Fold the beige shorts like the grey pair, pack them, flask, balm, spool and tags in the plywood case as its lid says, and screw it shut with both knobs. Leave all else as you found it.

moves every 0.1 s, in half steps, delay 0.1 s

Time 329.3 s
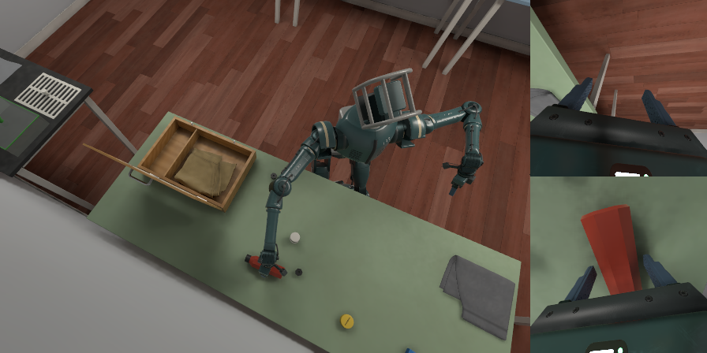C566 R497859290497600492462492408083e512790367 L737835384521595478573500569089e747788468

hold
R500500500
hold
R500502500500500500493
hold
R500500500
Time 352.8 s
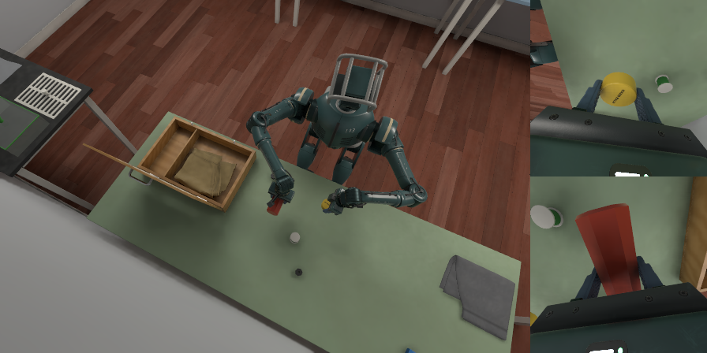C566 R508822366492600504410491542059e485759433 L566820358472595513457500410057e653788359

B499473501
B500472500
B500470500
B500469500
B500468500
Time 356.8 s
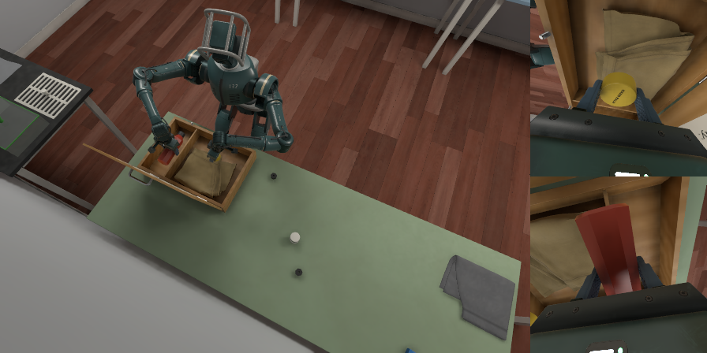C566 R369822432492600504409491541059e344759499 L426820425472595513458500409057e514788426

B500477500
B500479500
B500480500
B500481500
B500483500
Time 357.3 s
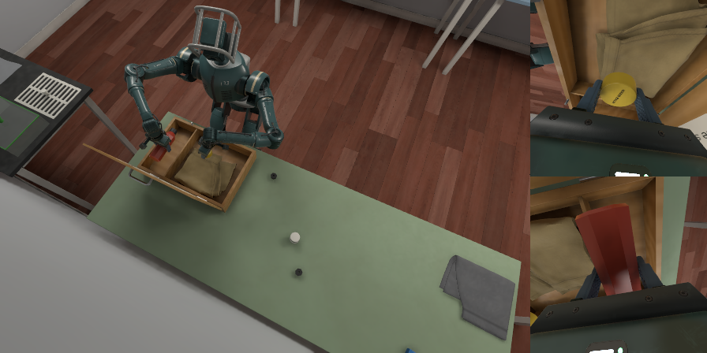C566 R358822437492600504409491541059e333759504 L416820430472595513458500409057e503788431

B500485500
B500487500
B500488500
B500490500
B500492500
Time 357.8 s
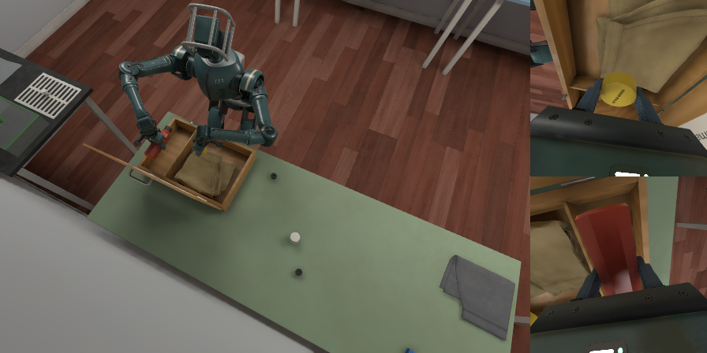C566 R351822440492600504409491541059e327759507 L409820433472595513458500409057e497788434

B500494500
B500495501
hold
hold
hold
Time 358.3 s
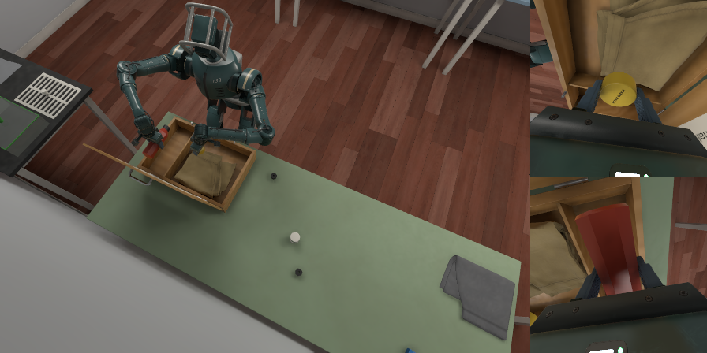C566 R350822441492600504409491541059e325759508 L408820433472595513458500409057e495788435

hold
hold
R499506496
R495514491
R491524486499502498500
R493530483
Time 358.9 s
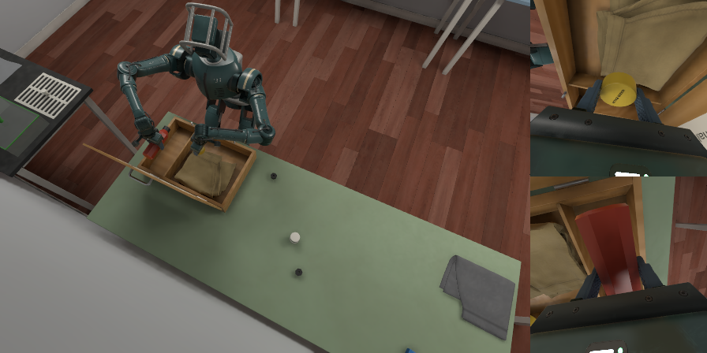C566 R349824440492600504409491541059e325761507 L408820433472595513458500409057e495788435

R493538483499502498500
R493540485497502499500
R496542493497502499500
R499542496
R499544498
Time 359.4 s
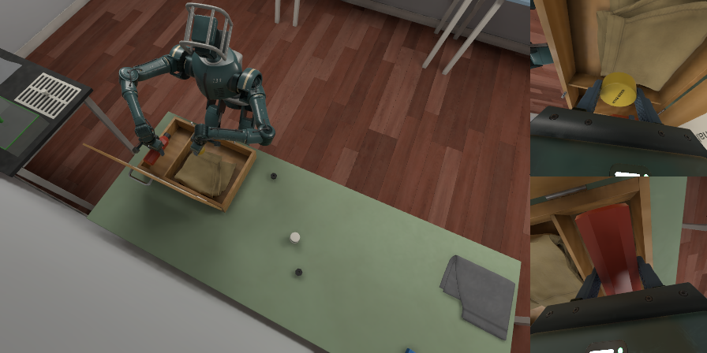C566 R347835436493600503410493543059e325767504 L408820433472595513458500409057e495788435

R500544500
R500544500
R500544500
R499544498
R500540500
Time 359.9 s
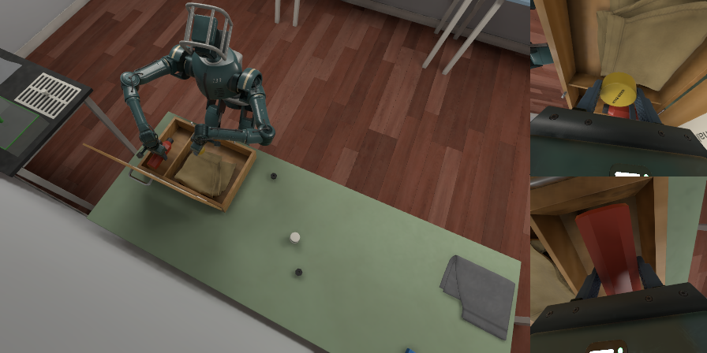C566 R347848436493600503410493543059e325773502 L408820433472595513458500409057e495788435

R500530500
R498520501
R500508500
hold
R500498500
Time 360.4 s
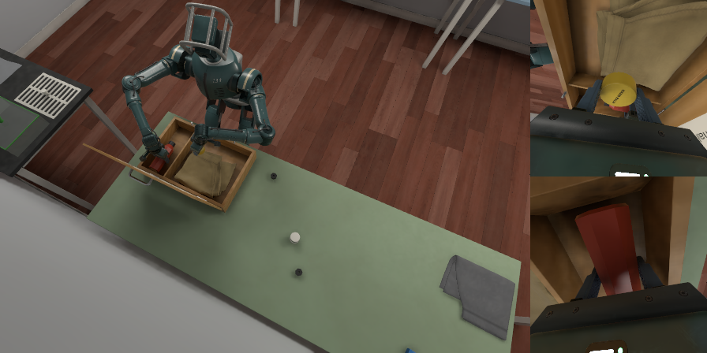C566 R347854436493600503410493543059e325776501 L408820433472595513458500409057e495788435

hold
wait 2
R500502500
R500504500
R500508500
R500508500
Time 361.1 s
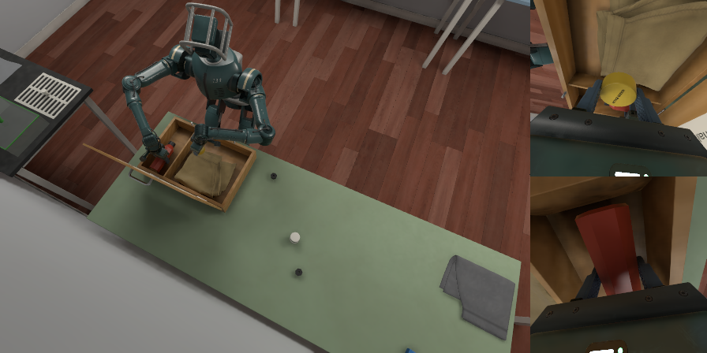C566 R347855436493600503410493543059e325777501 L408820433472595513458500409057e495788435

R501508502
R500508500
R500508500
R500508500
R500508500
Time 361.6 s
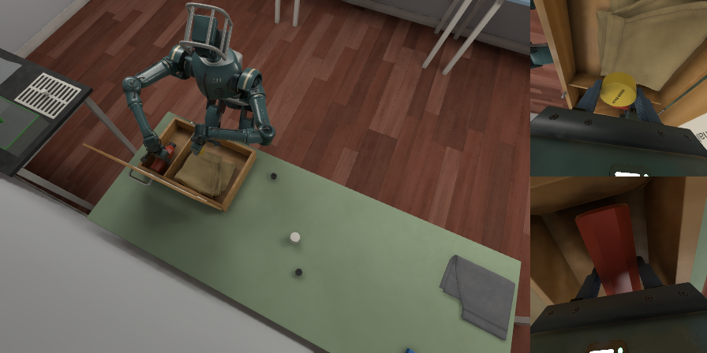C566 R347858436493600503410493543059e325778501 L408820433472595513458500409057e495788435

R500508500
R500498500
hold
hold
hold
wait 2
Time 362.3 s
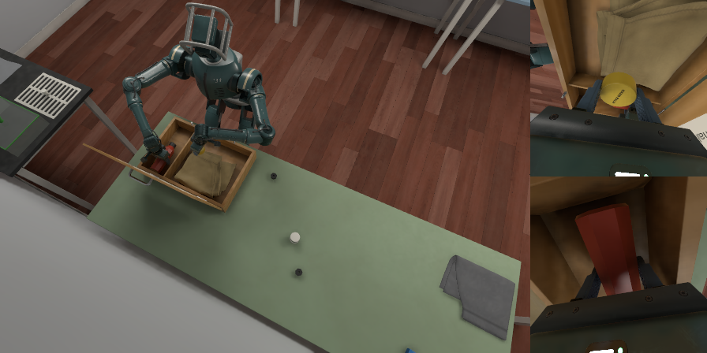C566 R347858436493600503410493543059e325778501 L408820433472595513458500409057e495788435

R502500499502500499500
hold
R502500499
R502500499500500500510
R504500499499500498509
hold
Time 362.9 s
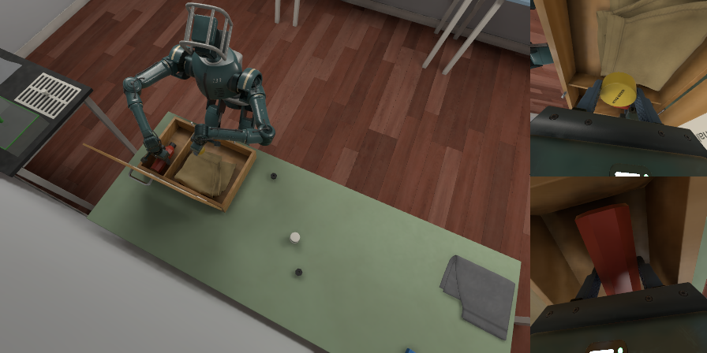C566 R347858436494600503410493543065e325778500 L408820433472595513458500409057e495788435

hold
hold
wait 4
R502502499
hold
hold
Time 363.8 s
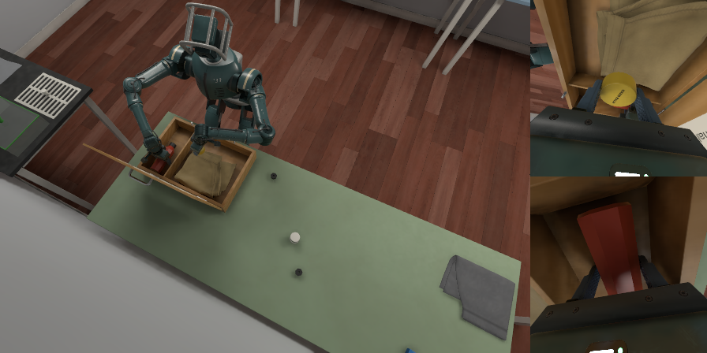C566 R348858435494600503410494543068e325778500 L408820433472595513458500409057e495788435

hold
R500472500
R500444500501500502500
R500432500
R501436502
R500436500
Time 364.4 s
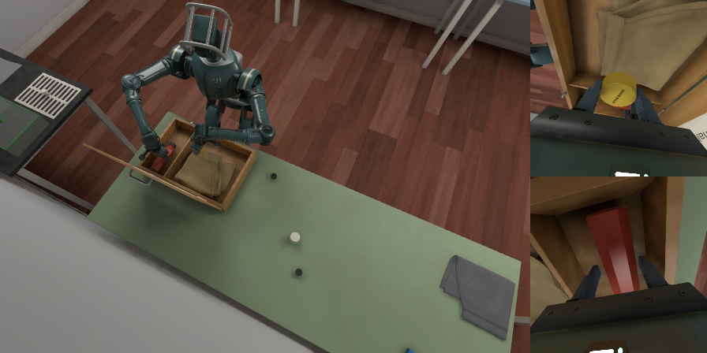C566 R348847435493600503410493543068e325772502 L408820433472595513458500409057e495788435

R500440500
R500464500
hold
R500500500
hold
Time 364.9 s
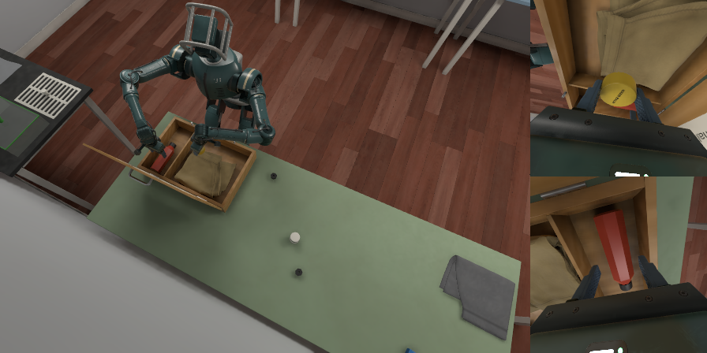C566 R348837436494600503410493543068e325768503 L408820433472595513458500409057e495788435

hold
R497494505500494500500 L493500504
R495488510500488500500 L487502511
R490480516500482500500 L480504517
R488474521500476500500 L473504521500502500500
R484470524500474500500 L470504524
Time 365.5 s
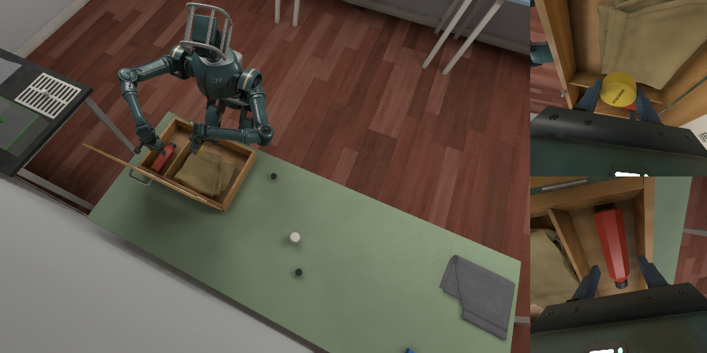C566 R347833438493600503406493533068e322766507 L404821436472595513458500409057e491788435

R482470524500472500500 L468506525
R484474524500470500500 L468508525
R484478522500468500503 L470508524500502500500
R484482522500470500500 L474506523
R484488522500470500500 L473508521
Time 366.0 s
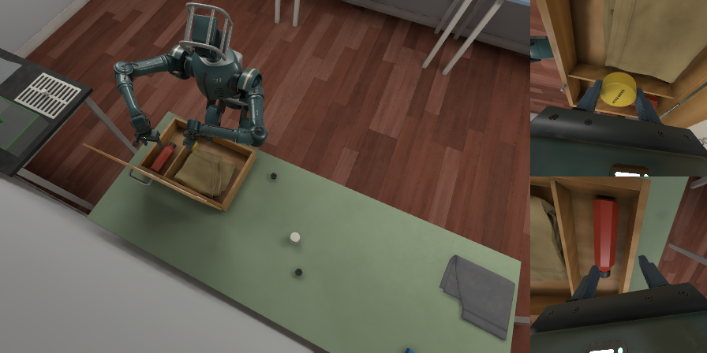C566 R342826445493600500400493506071e317764515 L396823443472595513457500410057e483789434

R486490521502470499500e486494523 L474508518
R485492519501470497500e488494521 L474508518
R487492519501470497500 L476508518
R485494519502470499500 L476508518
R485492519502470499500 L476510516
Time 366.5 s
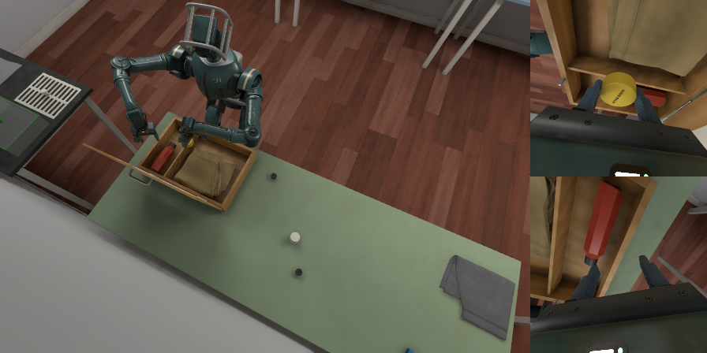C566 R338824451494600499404494474071e312763521 L388825448472595513457500410057e476789434

R487492519501470497500 L476510516
R485494519501470497500 L478510517
R485496519502470499503 L478510517e482496502
R486496517502470499500 L479510515
R486494517501470497500 L479510515
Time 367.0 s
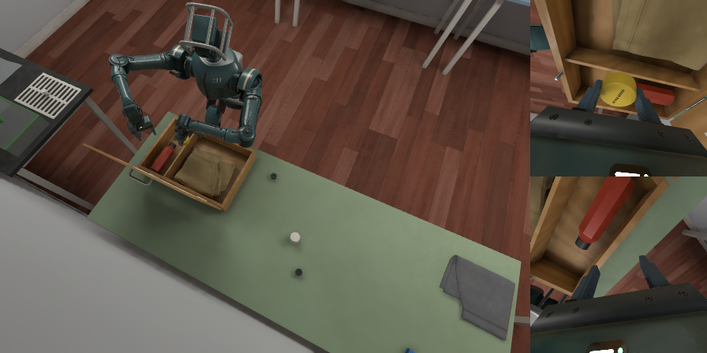C566 R334822455496600499414496450074e309765527 L383828453472595513457500410057e470789434

R486496517501470497500 L479512515
R486496517501470497500 L479512515
R486496515502470499500 L481512514
R488498514502472499500 L483512512
R488498514501472497500 L485512511
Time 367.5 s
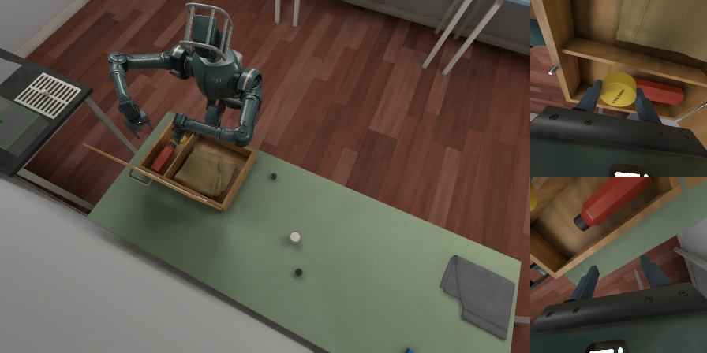C566 R330821460498600499434498425074e306767532 L377832457472595513457500410057e465791435

R488498514501470497500 L485514511
R488500514502472499500 L486514509
R489500512502474499500 L489512505
R492500507500480500500e497498509 L491508505
R495500504500486500500e498496507 L493506504
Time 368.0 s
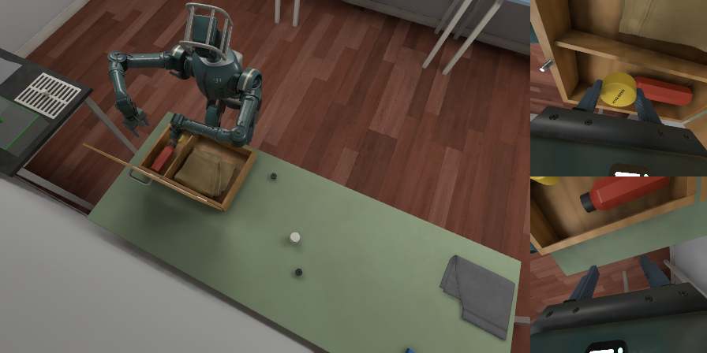C566 R327821463499600500453500412074e304768535 L373835459472595513456500410057e461792435

R497500503
hold
hold
hold
L500506500
L501514502502500499500
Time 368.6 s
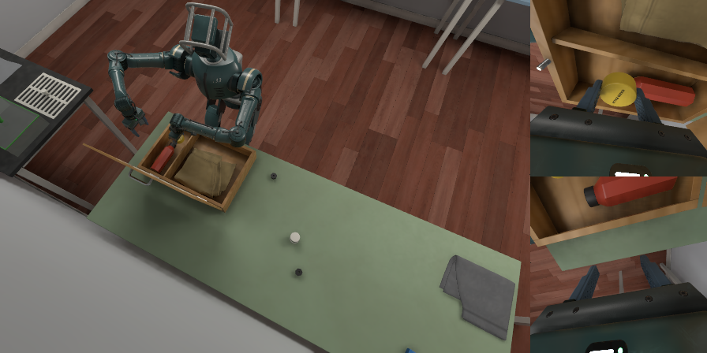C566 R326821464499600500457500410074e304768536 L373836459472595513456499410057e461793435

L501524502
L500530500
L500534500
L500536500
L500538500
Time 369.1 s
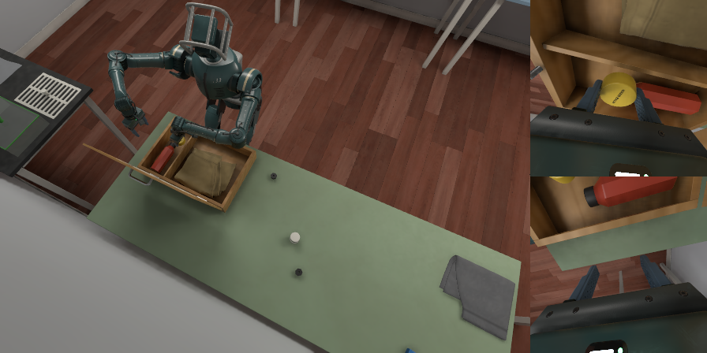C566 R326821464499600500457500410074e304768536 L373843459472595514456500410057e461798436

L501538502
L501536502
L500532500
L500524500
L500518500
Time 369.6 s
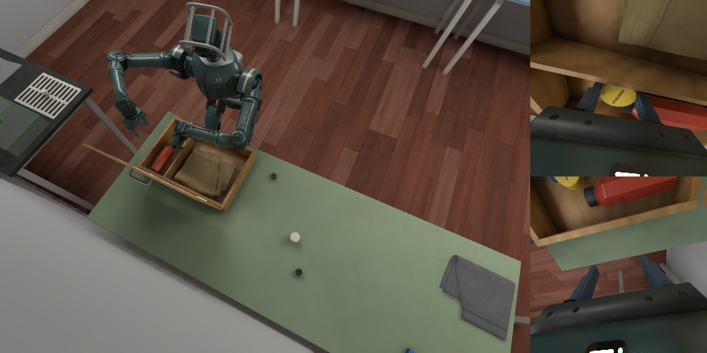C566 R327821464499600500457500410074e304768536 L373853460472595514456500410057e461803436

hold
hold
hold
L500502500
L500504500
L500508500
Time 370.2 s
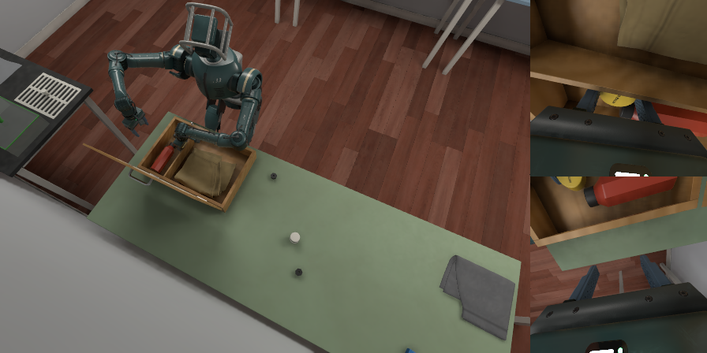C566 R327821464499600500457500410074e304768536 L373855460472595514456500410057e461803436

L500508500500498500500e504498499
L502508499e504498499
L502508499e502500499
L500508500
L497508499
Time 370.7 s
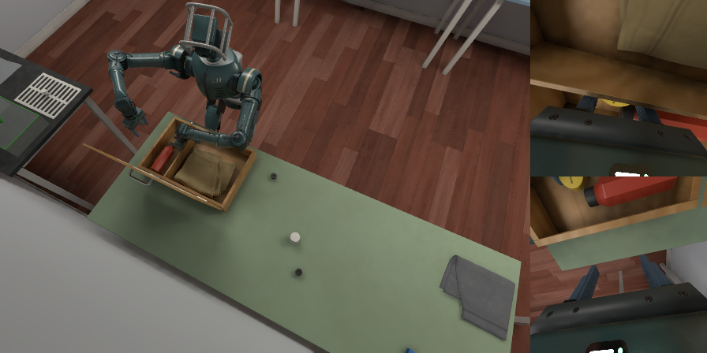C566 R327821464499600500457500410074e304768536 L373857460472595514457500410057e462804436

L500508500
L500508500
L500508500
L500500500
hold
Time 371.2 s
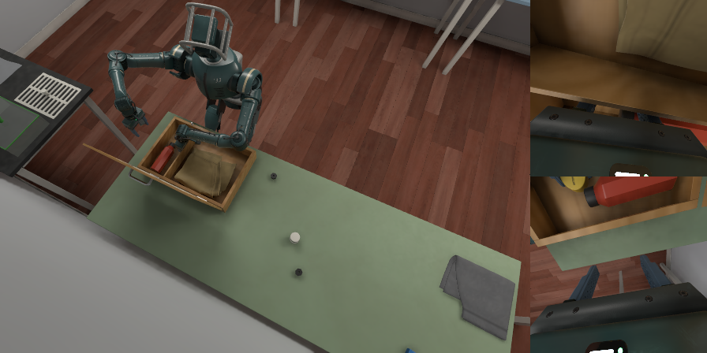C566 R327821464499600500457500410074e304768536 L373859460472595514457500410057e461804437

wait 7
L500500500500500500510
hold
L500500500500502500500
hold
hold
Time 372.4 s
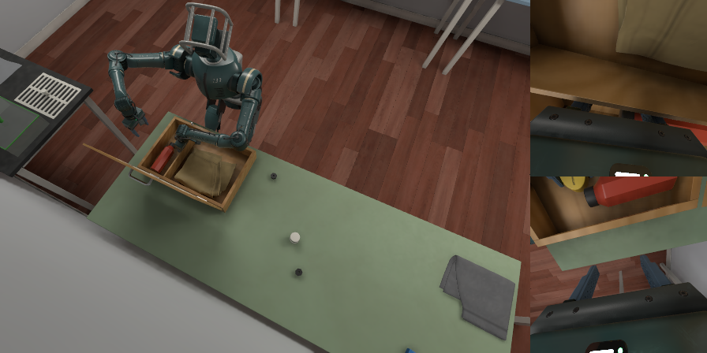C566 R327821464499600500457500410074e304768536 L373859460472595514456500410067e461804437

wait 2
L500484500
L502466499
L504446499
L508432498498498501500
L513416494
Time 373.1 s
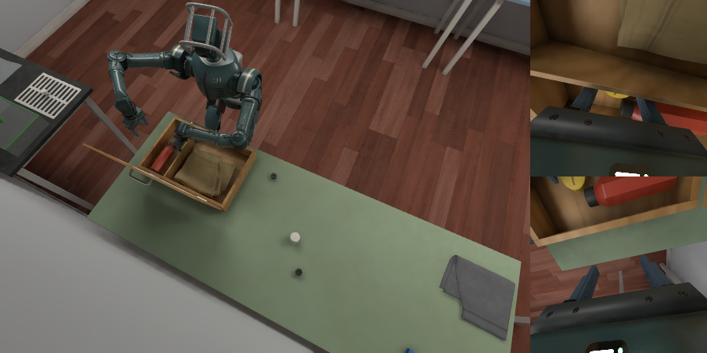C566 R326821464499600500457500410074e304768536 L373850459472595513457500410067e462799436

L518410492500500500503
L526422488500498500500e521456493
L531442486500492500500
L535462485500484500500
L538476486500474500500
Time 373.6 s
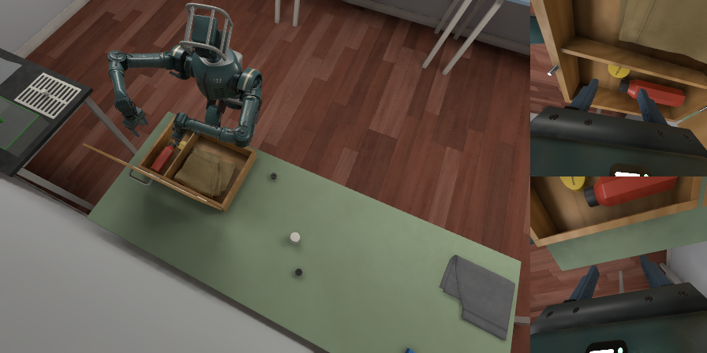C566 R327821464499600500457500410074e304768536 L380830456471595511461499408070e469790434

L539484486501470502500
L541486485499470503500
L544488486498470501500
L546488486498470501500
L550490484501470502500
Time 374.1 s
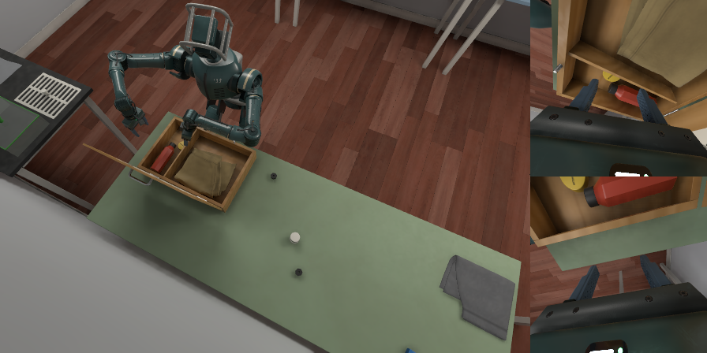C566 R327821464499600500457500410074e304768536 L391826453468595502488498401070e482787434

L552492484501470502500
L552492486498470501500e550488507
L552492486498470501500e549488510
L554494485500470500500e556490512
L554496485500470500500
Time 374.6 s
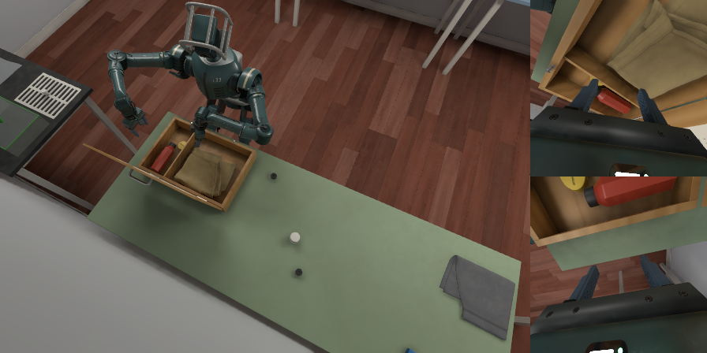C566 R326821464499600500457500410074e304768536 L406823449467594491518497402070e497785436

L555494487498470501500
L555496487499470503503
L554496485501470502500
L554498485500470500500
L554498485498470501500
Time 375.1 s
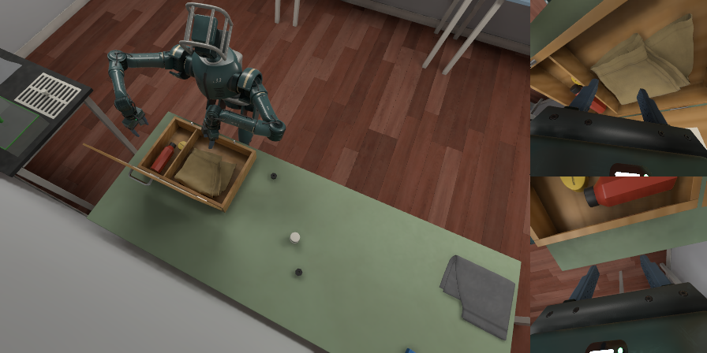C566 R327821464499600500457500410074e304768536 L421822445469593482545497411070e511785441

L552498486498470501500
L552498484500470500500
L552498484501470502500
L552498486499470503500
L553498488498470501500
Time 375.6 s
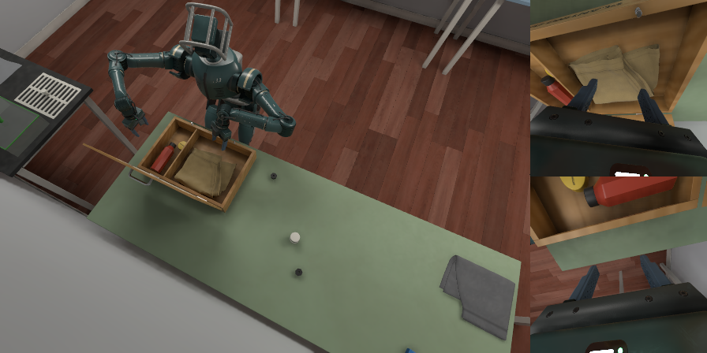C566 R326821464499600500457500410074e304768536 L435821440474593473569498428073e524786448

L554498485498468501500
L554500485500468500500
L554500485500470500500
L552500486498470501500
L552498486499470503500
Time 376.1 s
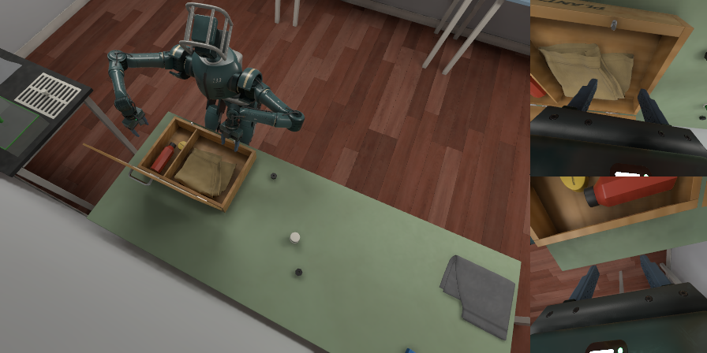C566 R327821464499600500457500410074e304768536 L450821437483592465587498451073e534787457

L554498485499470503500
L557500487500470500500
L555500487500470500503
L555498487499470503500
L555498487499470503500
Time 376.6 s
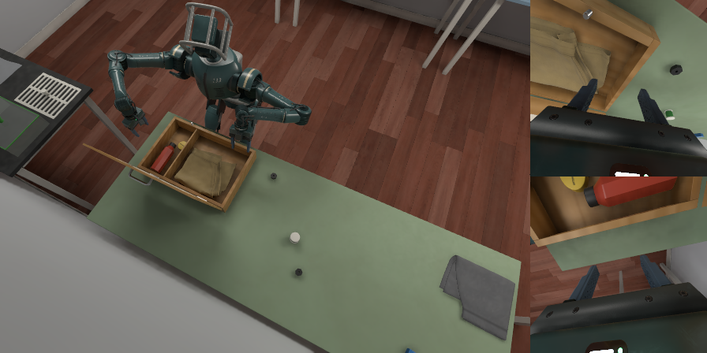C566 R326821464499600500457500410074e304768536 L465821433492592461597499478076e542788468

L550500486498472501500
L546500488498474501500
L537500491500480500500
L525500494500486500500
L511500496500492500500
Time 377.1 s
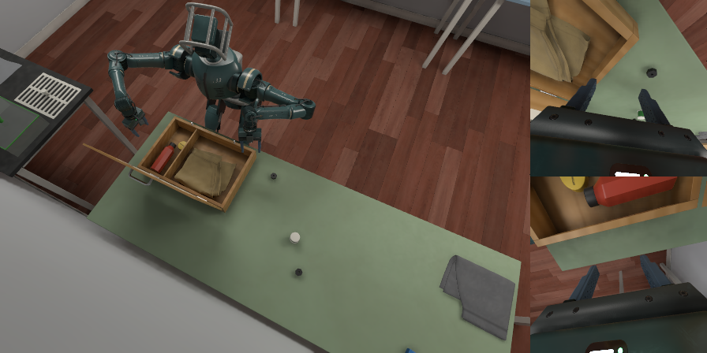C566 R327821464499600500457500410074e304768536 L477821430500591459600500501076e547789475

L504500499
hold
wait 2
B500501500
B500502500
B500504500
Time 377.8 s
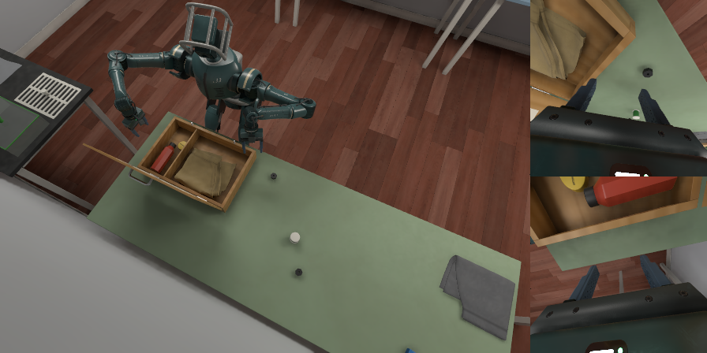C566 R327821464499600500457500410074e304768536 L479821429501591459600500503076e547789475

B500505500
B500507500
B501508500
L500500500 B501510500
B500511500
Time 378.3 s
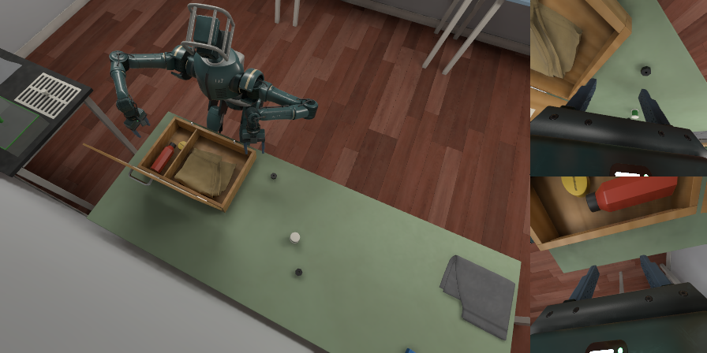C566 R330821462499600500457500410074e308768534 L482821428501591459600500503076e551789473

B500513500
B501514499
B501516499
B501517500
B500519500
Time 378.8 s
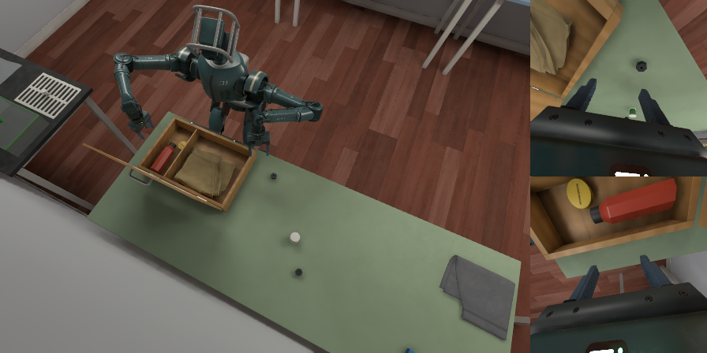C566 R337821459499600500456500410074e315768530 L488821424501591459600500503076e558789469

B500520500
B501521500
B501522500
B501524499
B501525499
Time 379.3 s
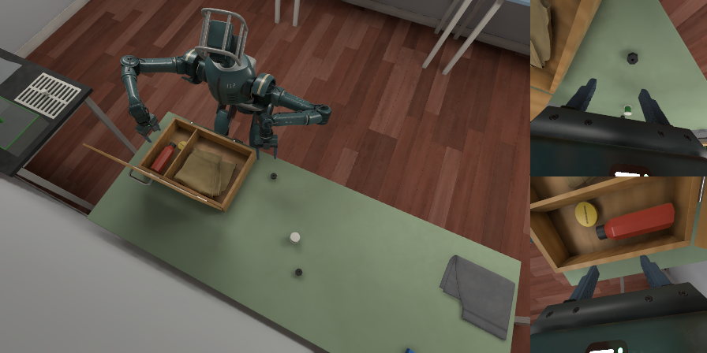C566 R347821454499600500456500410074e326768525 L499821419501591459600500503076e568789463

B501526500
B501527500
B501529499
B501530499
B501531500
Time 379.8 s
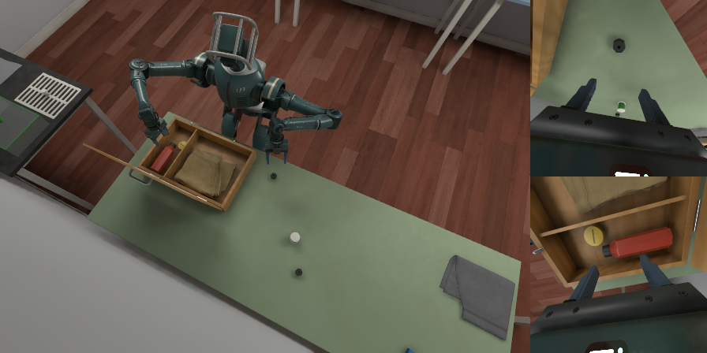C566 R360821447499600500456500410074e339768518 L512821412501591459600500503076e582789456

B501531500
B501532499
B502533499
B502535500
B501535500
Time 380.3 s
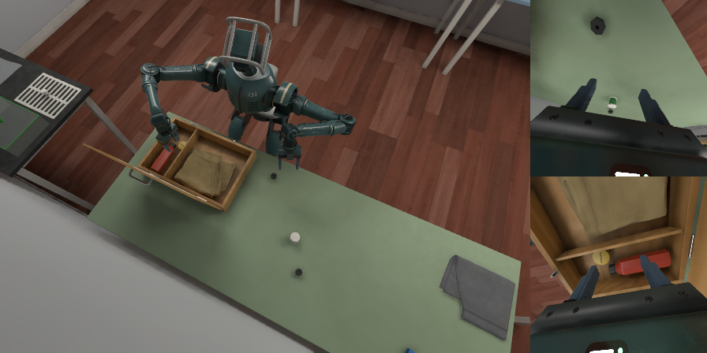C566 R376821439499600500456500410074e355768510 L527821404501591459600500503076e598789448

B501536499
B501537499
B502537500
B502537500
B501538499
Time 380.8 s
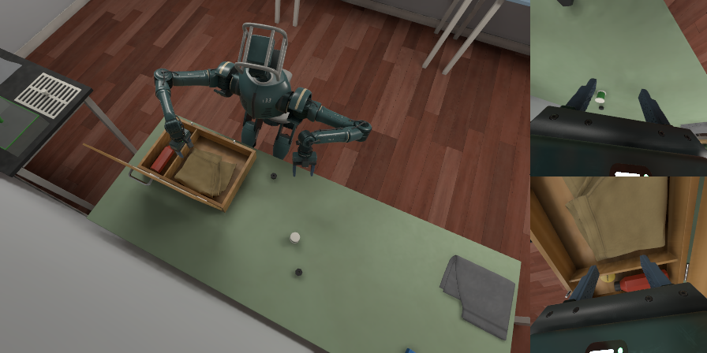C566 R394821430499600500456500410074e373768501 L545821394501591459600500502076e616789438

B501539499
B502540499
B502540500
B501540500
B501540499
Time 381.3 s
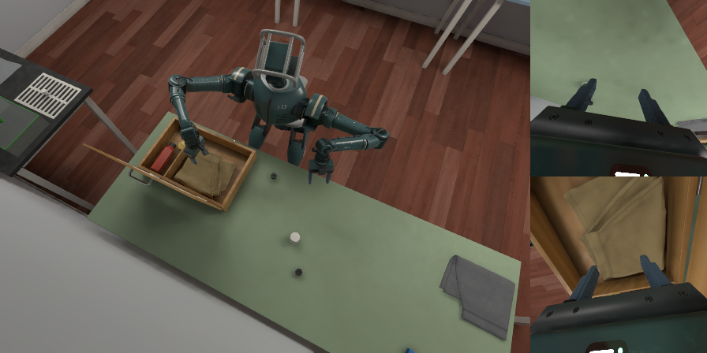C566 R413821420499600500456500410074e393768491 L564821384501591459600500502076e635789428

B502540499
B502540499
B501541500
B501541500
B502541499
